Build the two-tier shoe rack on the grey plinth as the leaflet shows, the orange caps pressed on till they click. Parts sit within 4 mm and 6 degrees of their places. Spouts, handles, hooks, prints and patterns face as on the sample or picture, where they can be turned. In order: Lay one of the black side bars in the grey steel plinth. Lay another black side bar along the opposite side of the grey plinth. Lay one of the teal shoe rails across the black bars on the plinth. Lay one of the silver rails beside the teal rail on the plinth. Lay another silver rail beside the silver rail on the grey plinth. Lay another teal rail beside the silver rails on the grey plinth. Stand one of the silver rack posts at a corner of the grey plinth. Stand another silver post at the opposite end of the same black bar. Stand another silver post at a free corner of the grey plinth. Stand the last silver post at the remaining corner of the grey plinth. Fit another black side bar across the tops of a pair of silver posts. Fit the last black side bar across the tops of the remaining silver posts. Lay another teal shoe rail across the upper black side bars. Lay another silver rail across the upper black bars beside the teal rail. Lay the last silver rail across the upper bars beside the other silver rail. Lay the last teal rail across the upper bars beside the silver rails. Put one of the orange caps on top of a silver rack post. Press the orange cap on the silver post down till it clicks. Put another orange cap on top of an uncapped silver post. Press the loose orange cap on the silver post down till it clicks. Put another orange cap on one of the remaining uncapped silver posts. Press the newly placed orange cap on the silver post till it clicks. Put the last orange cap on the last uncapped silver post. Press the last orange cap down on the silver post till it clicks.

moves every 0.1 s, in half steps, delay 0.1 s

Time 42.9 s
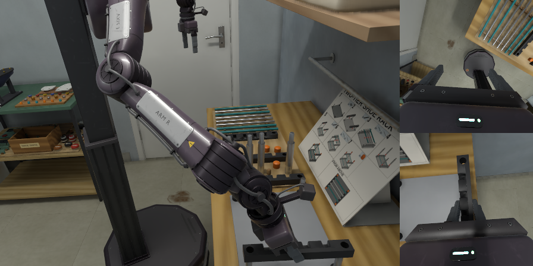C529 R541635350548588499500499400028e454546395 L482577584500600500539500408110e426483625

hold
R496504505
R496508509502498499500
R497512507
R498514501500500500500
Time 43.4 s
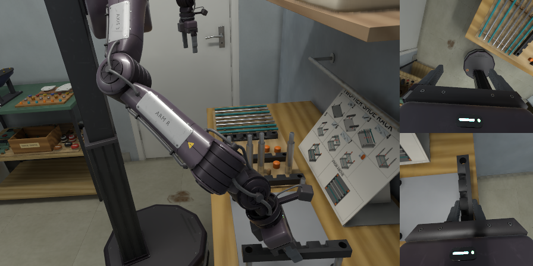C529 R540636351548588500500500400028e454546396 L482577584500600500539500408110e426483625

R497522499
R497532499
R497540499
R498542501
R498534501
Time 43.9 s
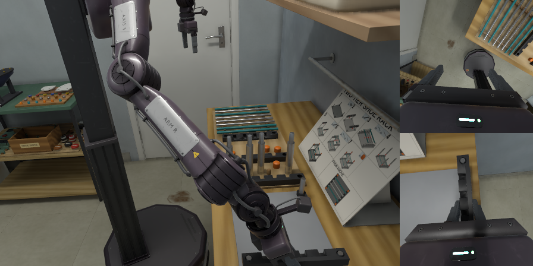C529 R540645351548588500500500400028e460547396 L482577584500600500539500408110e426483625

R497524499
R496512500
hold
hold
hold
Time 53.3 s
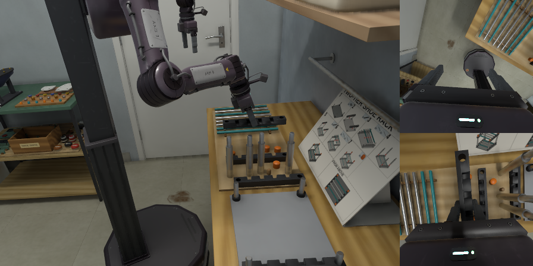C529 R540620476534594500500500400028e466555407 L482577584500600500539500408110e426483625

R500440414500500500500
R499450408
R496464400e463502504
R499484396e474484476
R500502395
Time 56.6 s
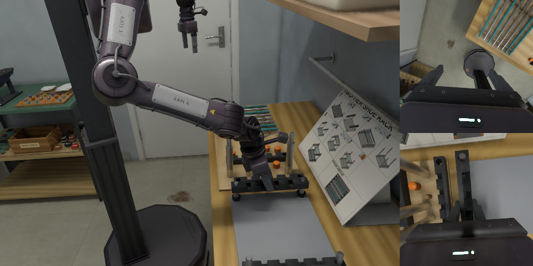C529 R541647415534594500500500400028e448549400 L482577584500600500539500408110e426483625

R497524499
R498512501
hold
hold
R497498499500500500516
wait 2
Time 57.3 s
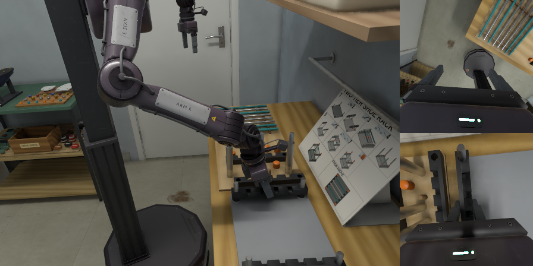C529 R541651415534594499499500400028e449550401 L482577584500600500539500408110e426483625

hold
hold
hold
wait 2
R498482501
R498460501
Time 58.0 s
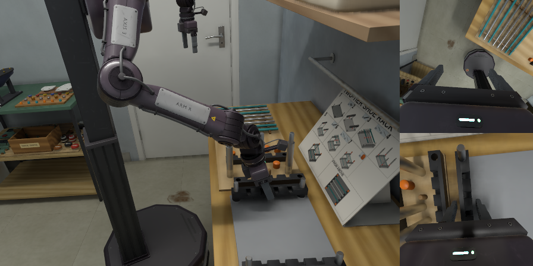C529 R541650415534594500500500400044e448550400 L482578584500600500539500408110e426483625

R499432505
R497410514
R498400524
R498400536500500500479e491494496
R499404549e500504504
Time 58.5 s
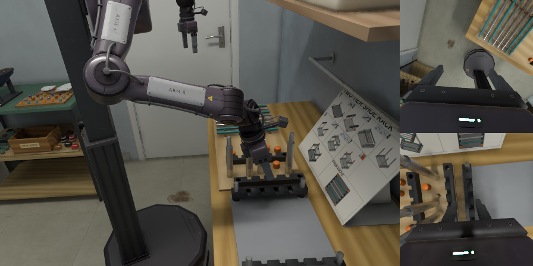C529 R541631419534594500500500400044e444546398 L482577584500600500539500408110e426483625

R497414562e513518518
R498430578e524530528
R499446589
R498468599
R498488606
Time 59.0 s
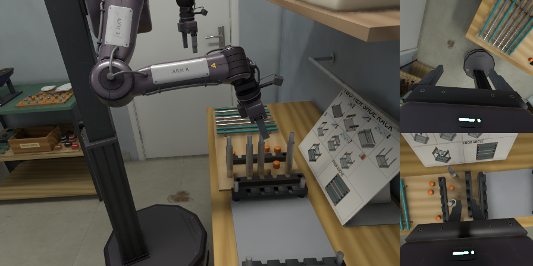C529 R541609440535594499499499400023e449554405 L482578584500600500539500408110e426483625

R497504609
R498516606
R497532602
R496544595
R496552591e581492499
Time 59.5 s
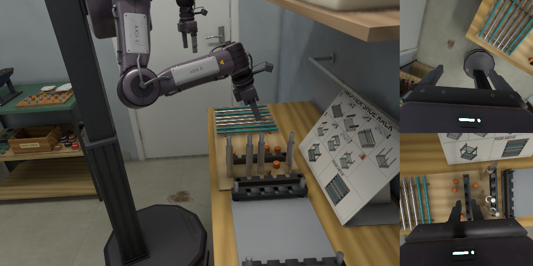C529 R540614470534594499499499400023e462557411 L482578585500600500539500408110e426483625

R497556588
R497558585
R497560585
R497558588
R498558590
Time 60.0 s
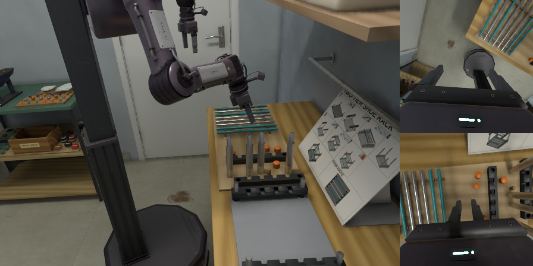C529 R540630495534594499499499400023e481558421 L482578585500600500539500408110e426483625

R497558585
R497554576
R498544552
R498534524
R497518507
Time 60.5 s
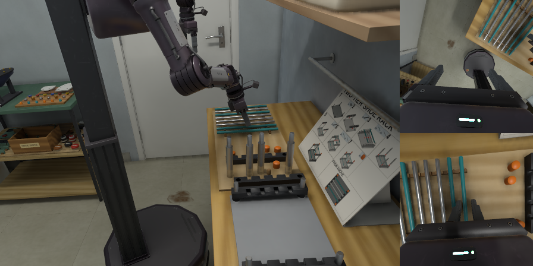C529 R540645514534594499499499400023e487560438 L482578585500600500539500408110e426483625

R497504499
hold
hold
hold
hold
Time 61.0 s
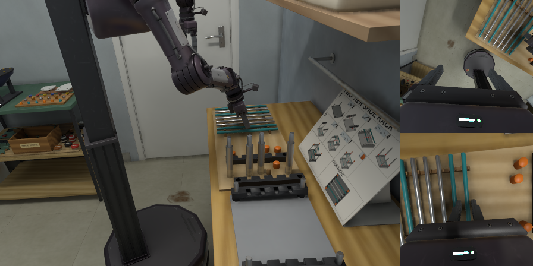C529 R540646515534594499499499400023e487560438 L482578585500600500539500408110e426483625

hold
R500498496
hold
hold
R498500497
hold
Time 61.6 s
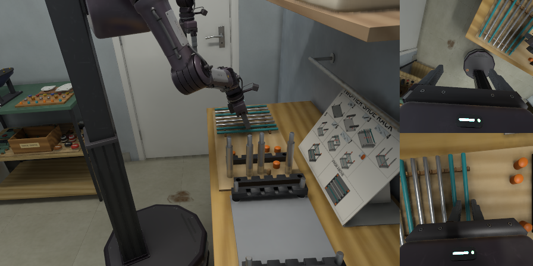C529 R540646515534594499499500400023e487560438 L482578585500600500539500408110e426483625

R498508497
R500522496e510498513
R499532498
R499532498
R497524499
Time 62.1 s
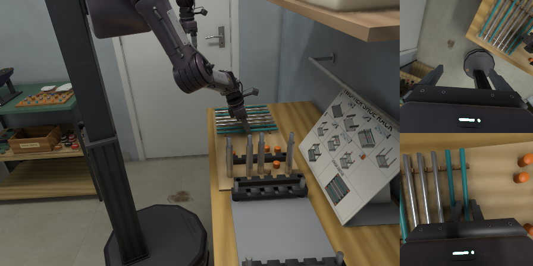C529 R540652515534594499499499400023e489560440 L482578585500600500539500408110e426483625

R499510498
hold
hold
R498498497500500500484
hold
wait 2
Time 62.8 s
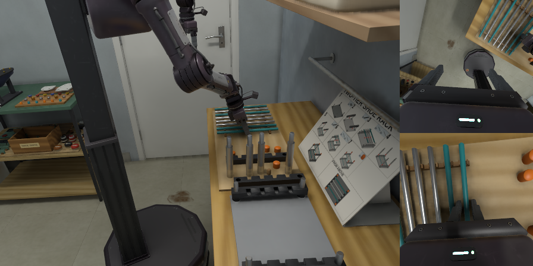C529 R540654514534594499499499400016e489560441 L482578585500600500539500408110e426483625

hold
hold
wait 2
R501480497
R500462493
R502446471
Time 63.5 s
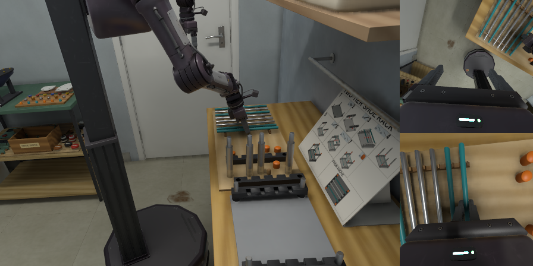C529 R540650514534594499499499400011e488560439 L482578585500600500539500408110e426483625

R504434449500504500500
R510432427500510500500
R511436412500516500500
R512438407500522500500
R513438408500528500500
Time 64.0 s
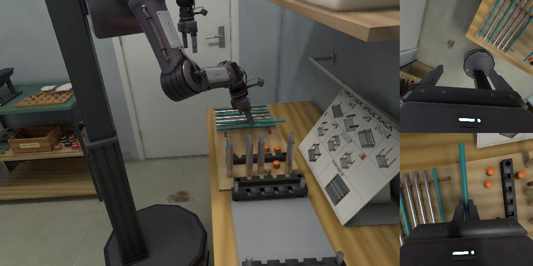C529 R542632494534594496488500401011e479559421 L482577584500600500539500408110e426483625

R511440410497532499500
R511440410497534499500
R510444415500536500500
R509450418500538500500
R509460420499538498500
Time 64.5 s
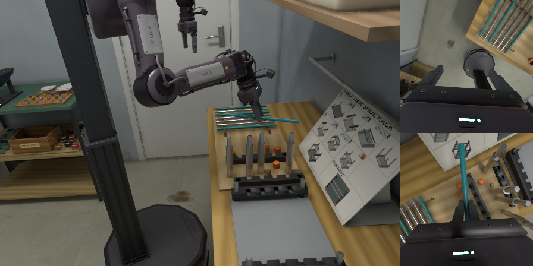C529 R546616470531594485456500410011e463561418 L482578585500600500539500408110e426483625

R508468423499536498500
R506476424500536500500
R507484426500536500500
R507492429498536501500
R507496429498536501500
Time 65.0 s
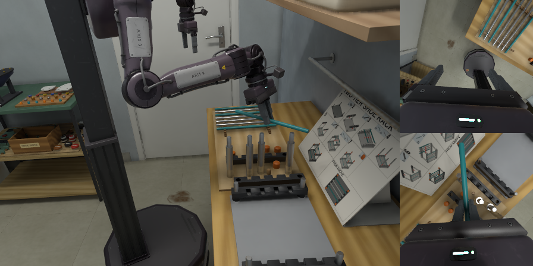C529 R548610451525594476430500428011e456562420 L482578585500600500539500408110e426483625

R505498427500536500500
R507500426499536498500
R506500424499536498500
R507500421500536500500
R507502421500536500500
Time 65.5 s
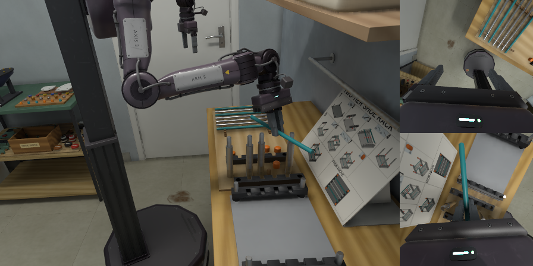C529 R550611429513594468408500460011e455562422 L482578584500600500539500408110e426483625

R508506419499536498500
R510518411499536498500
R509534406500534500500
R509550413500528500500
R508564419499522498500
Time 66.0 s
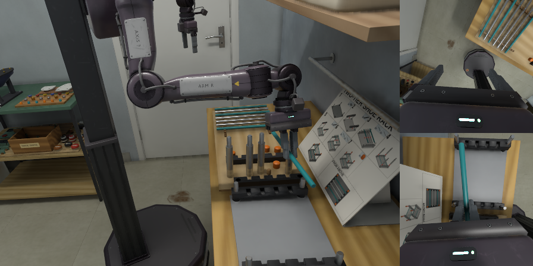C529 R553619405502594466400499492011e461562422 L482577584500600500539500408110e426483625

R508572423499514498500e533490478
R508576428499510498500
R509574432
R506572440
R504556460
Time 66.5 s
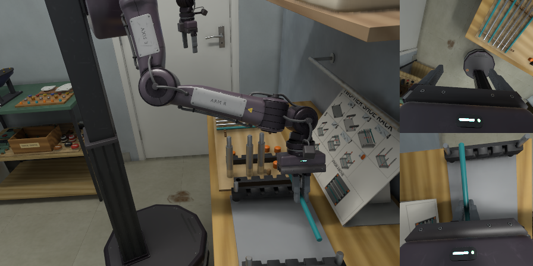C529 R556640385500594465400500501011e471559417 L482577584500600500539500408110e426483625

R500538481
R499518494
R499502498500500500500
hold
hold
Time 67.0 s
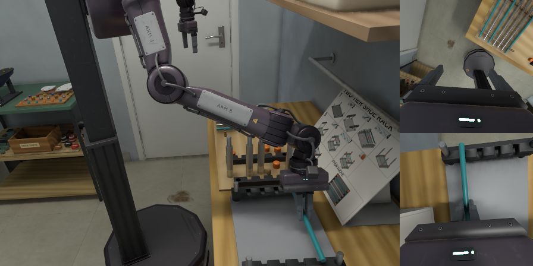C529 R556645382500594465400500501011e474558416 L482577584500600500539500408110e426483625

hold
hold
R498498504
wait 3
R497502502
R496508505502500499500
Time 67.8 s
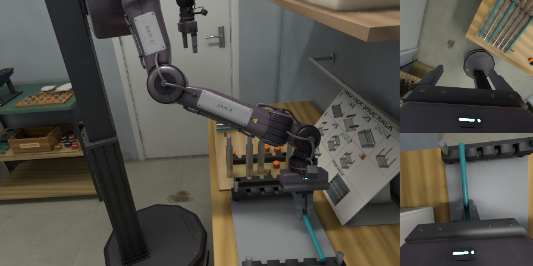C529 R556645382500594465400500500011e474559416 L482577584500600500539500408110e426483625

R498514504
R498516501
R498516501
R498516501
hold
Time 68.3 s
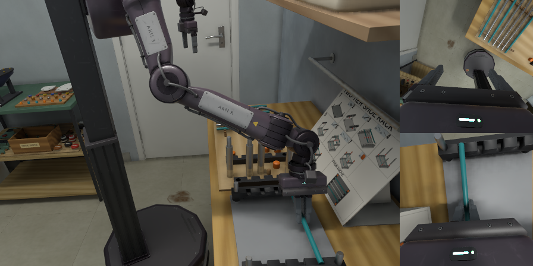C529 R556650383500594466400500500011e476558417 L482577584500600500539500408110e426483625

R497500499
hold
hold
R497498499500500500512
hold
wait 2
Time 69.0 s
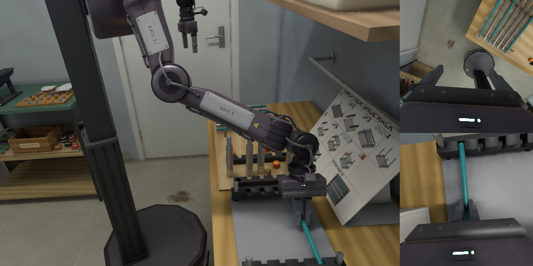C529 R556651383500594466400500500020e476558417 L482577584500600500539500408110e426483625

hold
hold
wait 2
R498482501
R499462505
R494446525
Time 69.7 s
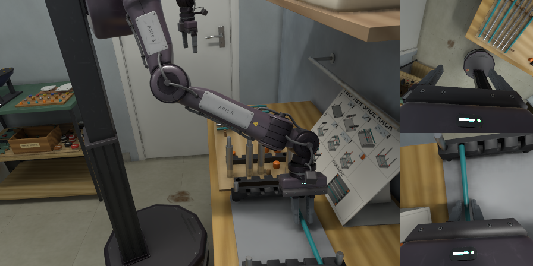C529 R556647383500594466400500500023e474559417 L482577584500600500539500408110e426483625

R489436548500498500500
R486438571500492500500
R487446587500486500500
R489450595500482500500
R489452595500478500500
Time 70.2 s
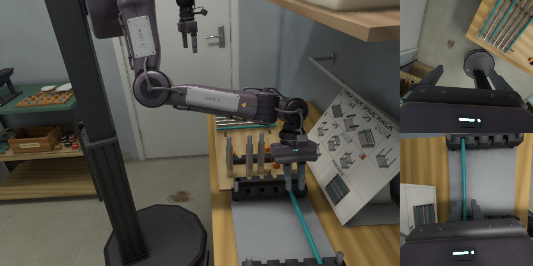C529 R553631403504594466400501490023e462562420 L482577584500600500539500408110e426483625

R488454593501472502500
R490452592501468502500
R489452590500466500500
R489454590500466500500
R490460585500466500500
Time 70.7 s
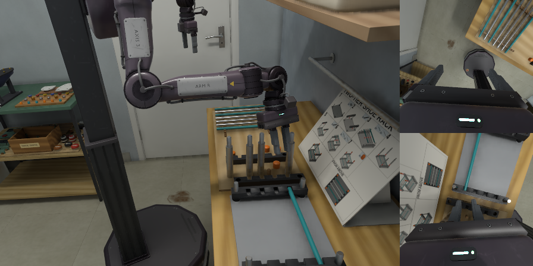C529 R551618429514594469408500461023e456562420 L482578584500600500539500408110e426483625

R492464581500466500500
R491472580500464500500
R490482578501464502500
R492494577501466502500
R493506579500466500500
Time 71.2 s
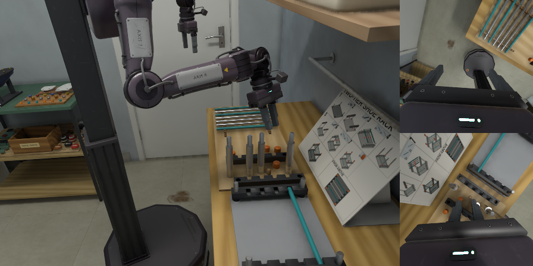C529 R549612452523594475427500432023e458562420 L482578585500600500539500408110e426483625

R492518577500464500500
R490526578502464499500
R490530581502464499500
R490534581500466500500e550496505
R489538583501466502500e556496511
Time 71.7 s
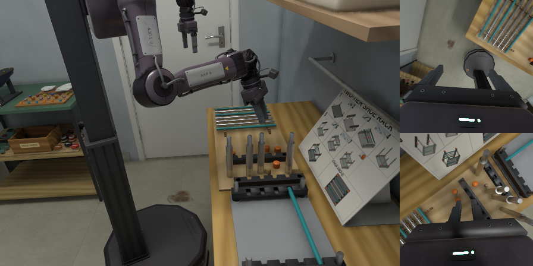C529 R546619475531594483454499411023e468561419 L482577585500600500539500408110e426483625

R488540586503464501500e552496518
R487540592503464501500
R486540594500468500500
R485542597500470500500
R487542596502472499500
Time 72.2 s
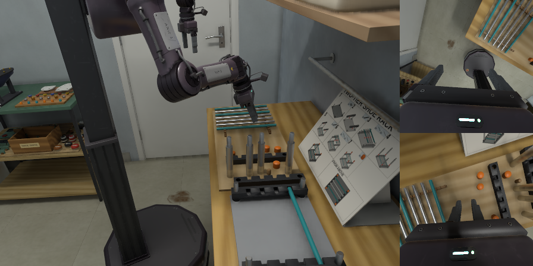C529 R543631501534594494484499401023e483560427 L482578585500600500539500408110e426483625

R487542596503476501500
R486542594503482501500
R484540591502488499500
R486536583
R490526562
